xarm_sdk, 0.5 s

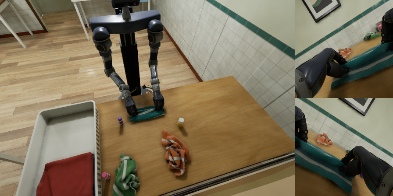R 554 -83 831, 66 17 -74, 75 -1 66, 7, tips 16 32 125, 22 53 126, 4 56 127, -13 53 123, -29 54 110. L 554 84 831, 65 -18 -74, -75 1 -66, 6, tips 16 -36 124, 21 -57 127, 4 -57 127, -13 -55 123, -29 -53 110. Base. Camera 1078 -125 1733, -58 15 -80, 26 96 -1
right.set_servo_cartesian([554.5, -82.8, 831.2, 137.9, -7.3, 96.2])
right.set_gripper_position(61)
right.move_thumb(15.8, 32.1, 125.0)
right.move_index(21.7, 52.6, 126.3)
right.move_middle(3.7, 55.5, 126.9)
right.move_ring(-13.3, 53.3, 122.8)
right.move_little(-28.8, 53.8, 110.4)
left.set_servo_cartesian([554.5, 84.5, 830.9, -138.2, -7.6, -97.2])
left.set_gripper_position(52)
left.move_thumb(15.8, -36.2, 124.3)
left.move_index(21.2, -57.2, 127.1)
left.move_middle(4.2, -57.0, 127.2)
left.move_ring(-13.5, -54.8, 123.2)
left.move_little(-28.6, -53.5, 110.0)
base.move(0.0, 0.0, 0.0)

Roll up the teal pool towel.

right.set_servo_cartesian([544.7, -82.7, 829.7, 151.3, -8.5, 94.3])
right.set_gripper_position(427)
right.move_thumb(14.4, 13.1, 123.4)
right.move_index(20.6, 76.7, 125.1)
right.move_middle(4.2, 77.2, 125.3)
right.move_ring(-12.3, 76.2, 121.4)
right.move_little(-27.6, 78.6, 109.3)
left.set_servo_cartesian([544.7, 85.1, 830.0, -151.3, -8.7, -95.2])
left.set_gripper_position(425)
left.move_thumb(14.6, -15.2, 124.5)
left.move_index(20.9, -76.6, 125.3)
left.move_middle(4.0, -77.7, 125.1)
left.move_ring(-12.2, -76.2, 121.9)
left.move_little(-28.1, -77.8, 109.6)
base.move(-0.1, 0.0, 0.0)
